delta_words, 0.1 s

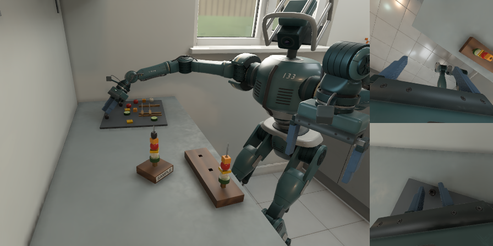R -379 451 1098, -55 70 -46, -64 0 77, 34. L 285 276 417, 0 100 0, -59 0 80, 110. Base. Camera 508, 1 42 91, 100 -3 0

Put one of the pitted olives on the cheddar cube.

R down 11 near 3 tipaway 0 close 3 L right 0 B500500500
